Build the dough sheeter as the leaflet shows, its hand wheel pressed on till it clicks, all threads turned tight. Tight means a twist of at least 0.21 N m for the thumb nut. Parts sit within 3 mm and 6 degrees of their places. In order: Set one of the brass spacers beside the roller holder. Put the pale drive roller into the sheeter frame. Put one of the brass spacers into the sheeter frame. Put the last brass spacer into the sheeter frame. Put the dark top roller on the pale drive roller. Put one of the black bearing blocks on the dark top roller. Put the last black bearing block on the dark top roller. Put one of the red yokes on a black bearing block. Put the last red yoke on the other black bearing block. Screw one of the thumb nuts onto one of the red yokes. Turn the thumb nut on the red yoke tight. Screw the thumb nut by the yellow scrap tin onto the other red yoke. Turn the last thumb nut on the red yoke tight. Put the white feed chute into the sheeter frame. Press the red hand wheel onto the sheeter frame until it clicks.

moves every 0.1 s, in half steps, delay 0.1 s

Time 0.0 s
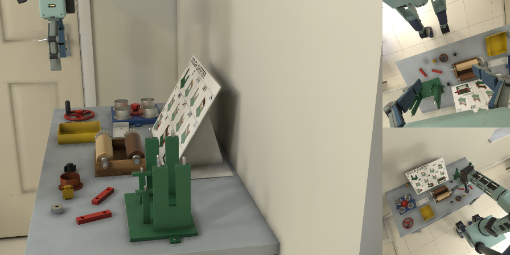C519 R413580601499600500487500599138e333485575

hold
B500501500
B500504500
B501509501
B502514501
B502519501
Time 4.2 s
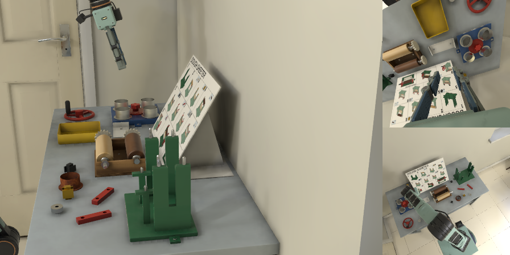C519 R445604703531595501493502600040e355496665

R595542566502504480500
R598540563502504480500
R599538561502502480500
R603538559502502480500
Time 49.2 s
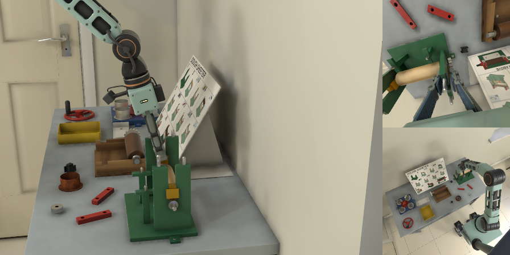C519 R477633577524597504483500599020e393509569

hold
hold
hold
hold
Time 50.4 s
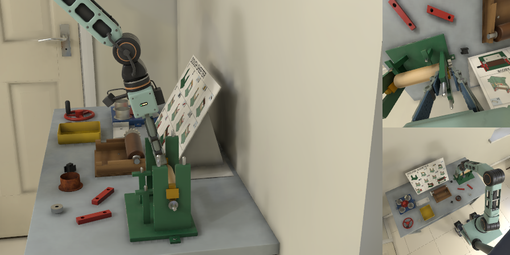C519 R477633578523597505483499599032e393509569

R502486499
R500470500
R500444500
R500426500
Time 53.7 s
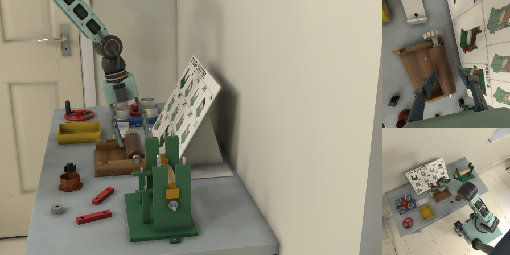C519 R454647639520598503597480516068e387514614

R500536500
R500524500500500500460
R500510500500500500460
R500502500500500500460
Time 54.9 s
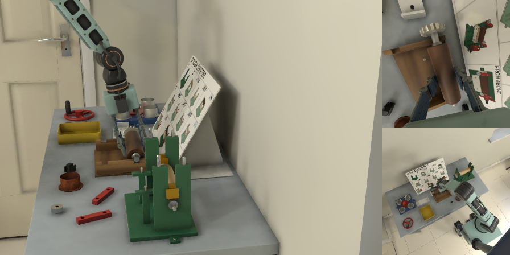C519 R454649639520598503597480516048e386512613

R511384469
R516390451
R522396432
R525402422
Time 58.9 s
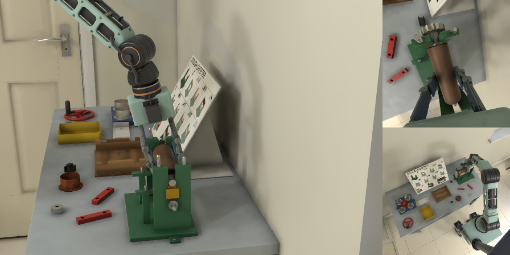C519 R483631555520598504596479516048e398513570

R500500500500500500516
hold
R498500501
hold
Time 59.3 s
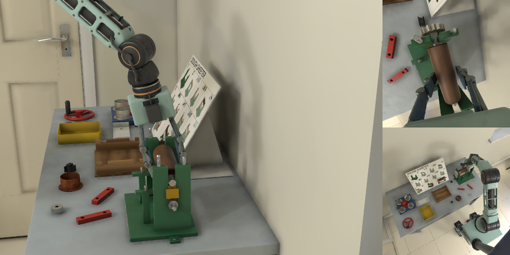C519 R483631555520598504596479516064e398513570

R498492501
R500476500
R500454500
R500434500
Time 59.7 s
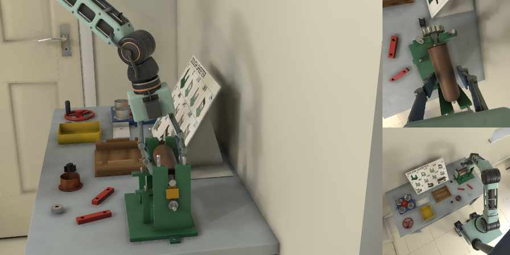C519 R483626555520598504596479516064e396511571

R498420501
R499412498
R496412514497502503500
R489418545494504506500
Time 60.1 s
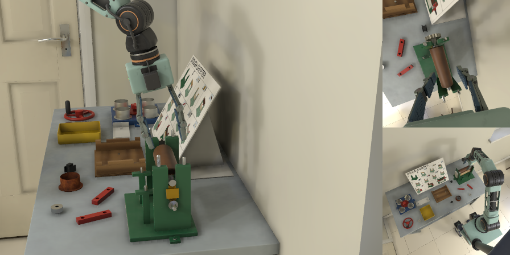C519 R483607556520598503597480516064e389505573

R482432575488506508468
R478446593482510510500
R475480598481510512500e490498560
R476522596483510512500
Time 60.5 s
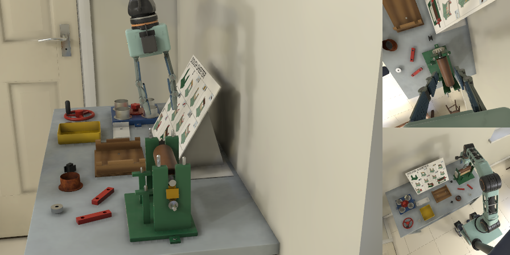C519 R478596575513599491599488512038e385502585

R482562581487508511500
R484586568488506508500
R487596557490506507500
R486600555492506507500
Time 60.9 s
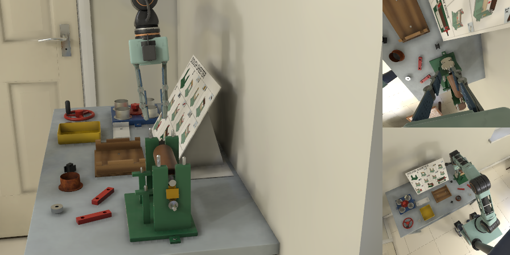C519 R474613590505598480600496507032e390509597

R487600550493504504500
R489598545493504504500
R491590532
R496584520498502501500
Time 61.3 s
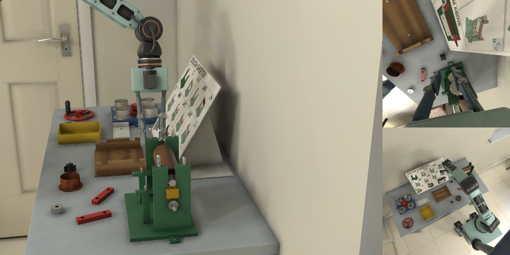C519 R471634599501597475600500504032e397519606

R497568509
R499544504500500500500
R501524502
R500510500
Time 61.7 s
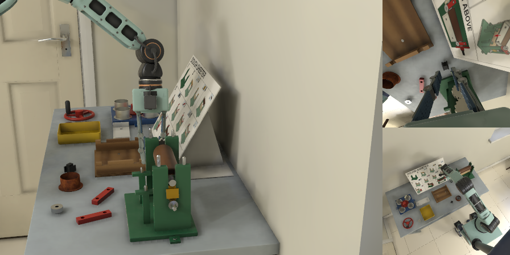C519 R471645601501597474600500503032e400526609

R500502500
R500500500
hold
hold
R499512498
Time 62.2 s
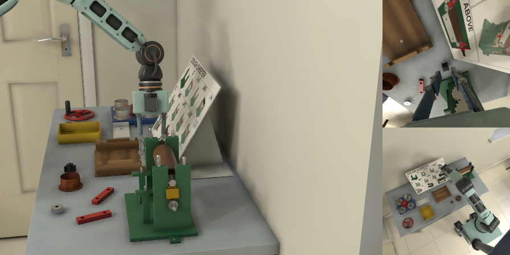C519 R471646601501597474600500503032e400526609

R499526496
R499536496
R499538498
R500530500
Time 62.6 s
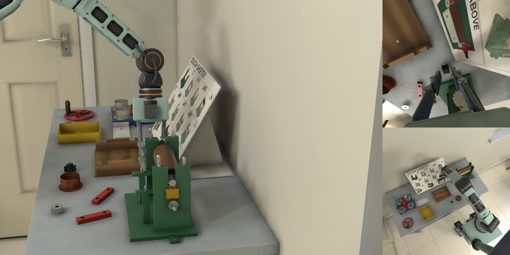C519 R471652600501597474600500503032e402529610

R500522500500500500468
R500512500
hold
hold
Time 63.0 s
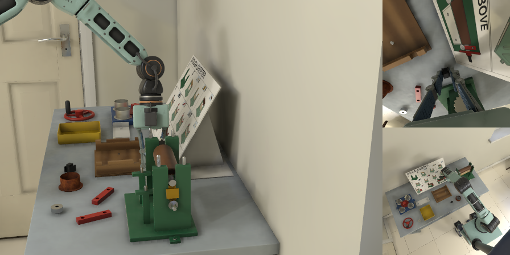C519 R471655600501597474600500503020e403531610

R498500501
hold
R500496500
R500482500
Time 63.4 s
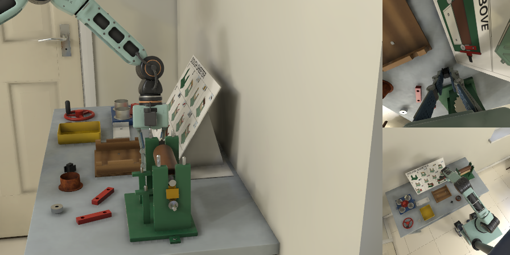C519 R471655600501597474600500503020e403531610

R500464500
R500438500
R499414498
R500396494500496500500
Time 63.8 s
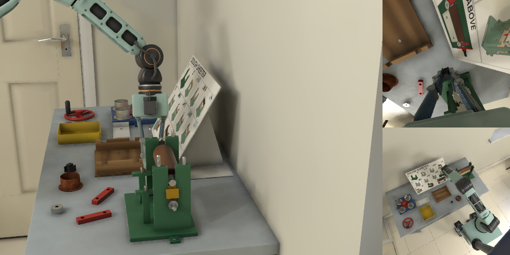C519 R471643600501597475600500504020e399524609

R502386487500492500500
R505386477499484503500
R508390466499476503500
R511396455498468501500
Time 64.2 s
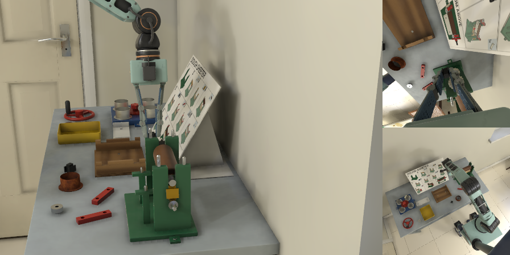C519 R472618595504597475599500516020e391511602

R511400444498460501500
R513408435498452501500
R515412424500446500500
R516426419501442502500
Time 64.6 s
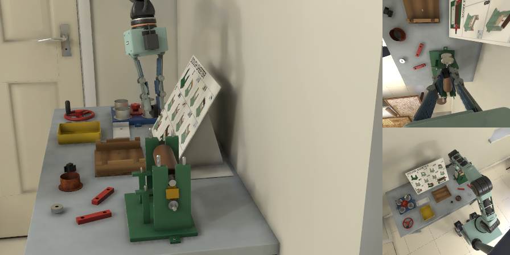C519 R475597582513597478587500548020e383502591

R519436414498438501500
R519460414498436501500
R518482412498434501500
R519506410500434500500
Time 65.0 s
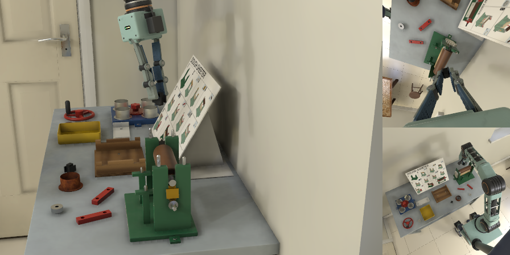C519 R479588563521597486555500583020e379498579

R519524410500434500500
R517538410498434501500
R517546410497436499500
R515550417500440500500e523530421
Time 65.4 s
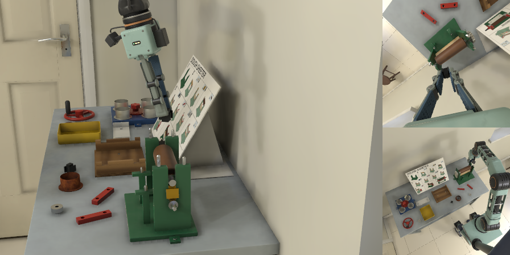C519 R483595544525597497510500600020e383501564

R513544431500450500500e521534428
R507536456500466500500
R503528482499484498500
R501516497497496499500
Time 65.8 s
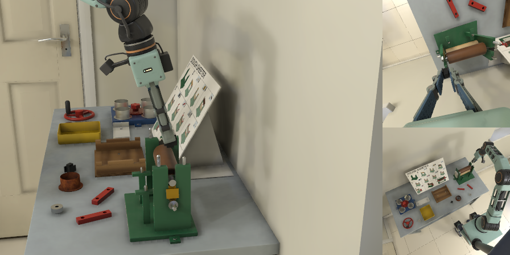C519 R485603533525597505484499599020e387507553

R500506500
hold
R500500500
R500500500
hold
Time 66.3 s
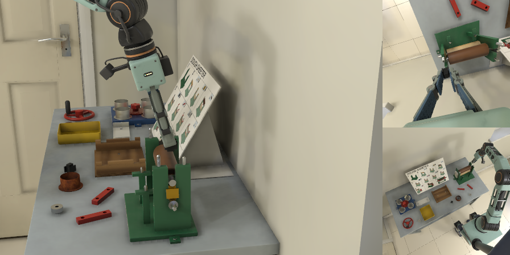C519 R485604533525597504484500599020e387507553

hold
R500514500500498500500
R500528500501498497500
R500536500
R500534500
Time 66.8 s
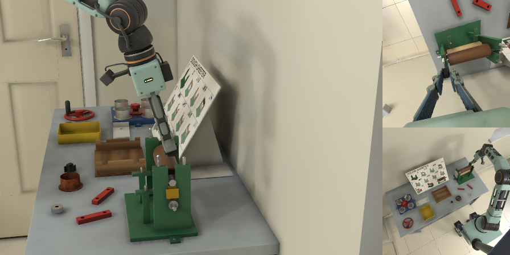C519 R485609533526596505483500598020e388508552

R500528500
R500522500
R498518501
R500518500
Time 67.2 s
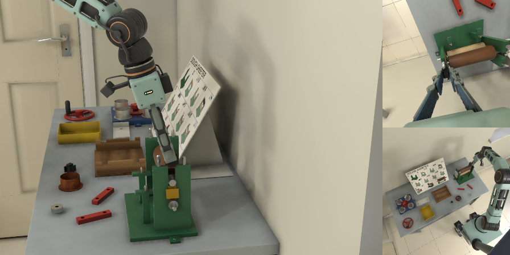C519 R485614533526596505483500599020e390510552

R500522500
R500524500
R500522500
R500516500
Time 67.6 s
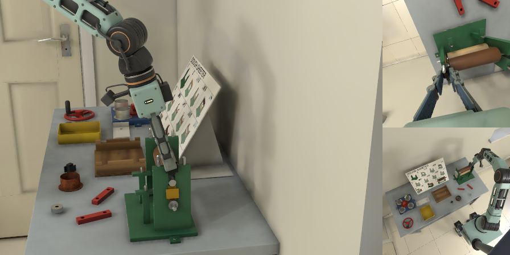C519 R485619533526596505483500599020e391511551

R500510500
hold
hold
hold
R500500500502500499512
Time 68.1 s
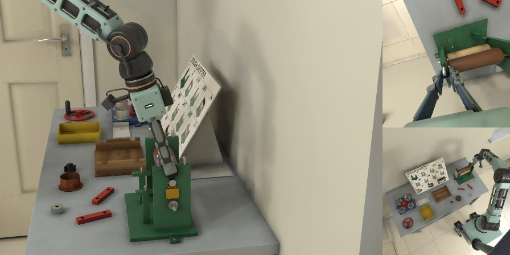C519 R485620533526596505483500599020e392512551

hold
R500500500500500500500
hold
R501490502
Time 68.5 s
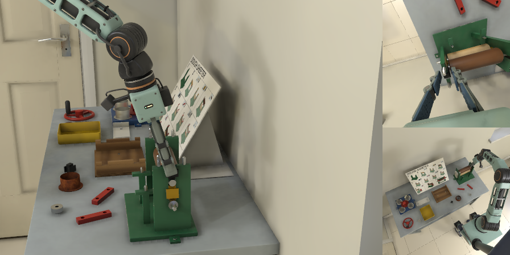C519 R485620533526596505483499599032e391512550

R500474500
R499448498
R499418498
R487410513500496500500
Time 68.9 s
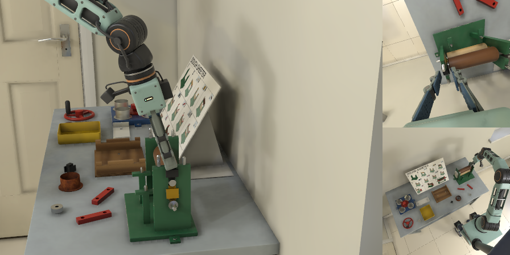C519 R485612533527596505483500599032e388508552

R468424538499490503500
R448462561497482505508
R434508576496478506500
R428538584496476506500
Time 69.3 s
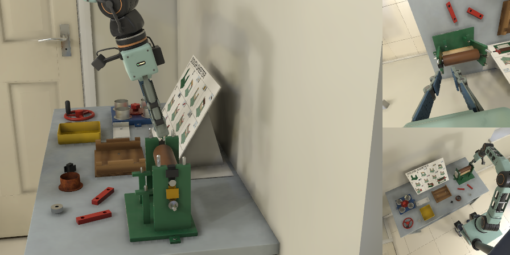C519 R477600542524597506474501596039e378499558

R427544587496474506500
R426544585496474508500
R426544585498476507500
R426544585498476507500
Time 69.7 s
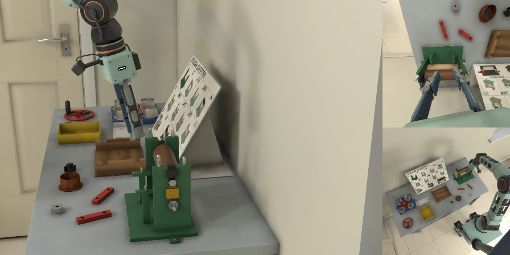C519 R460610561519598507456503590040e371494564

R425544587496474508500
R425544587496474508500
R426544585498476507500
R426544585498476507500
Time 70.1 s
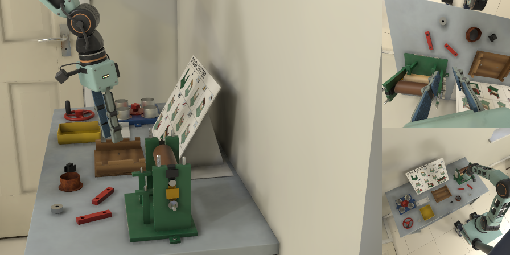C519 R444619579514599507440503580040e368492570

R427546587496476506500
R427544587496476506500
R425544587498474507500
R424544585498474507500
